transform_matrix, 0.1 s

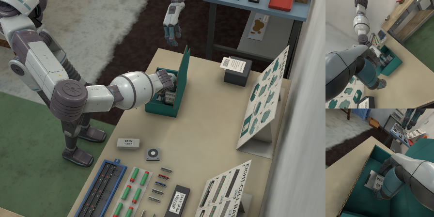R 640 -28 848, 1 0 -100, -1 100 0, 71, tips 21 13 153, 30 104 154, 6 105 154. L 609 188 1011, 28 -14 -95, 3 99 -14, 57, tips 21 -19 154, 29 -96 155, 6 -96 155. Base. Camera 1093 -1195 2352, -23 57 -79, 94 34 -3
right matrix: -1.000 -0.009 0.009 0.640 -0.009 1.000 0.002 -0.028 -0.009 0.002 -1.000 0.848; gripper: 0.071; thumb: 0.021 0.013 0.153; index: 0.030 0.104 0.154; middle: 0.006 0.105 0.154
left matrix: -0.961 0.034 0.275 0.609 -0.006 0.990 -0.144 0.188 -0.277 -0.140 -0.951 1.011; gripper: 0.057; thumb: 0.021 -0.019 0.154; index: 0.029 -0.096 0.155; middle: 0.006 -0.096 0.155
base: 0.000 0.000 0.000

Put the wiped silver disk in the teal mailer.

right matrix: -1.000 -0.008 0.009 0.640 -0.008 1.000 0.000 -0.029 -0.009 0.000 -1.000 0.847; gripper: 0.081; thumb: 0.022 0.005 0.153; index: 0.030 0.107 0.154
left matrix: -0.961 0.034 0.276 0.609 -0.006 0.990 -0.144 0.188 -0.278 -0.140 -0.950 1.011; thumb: 0.021 -0.019 0.153; middle: 0.006 -0.097 0.154
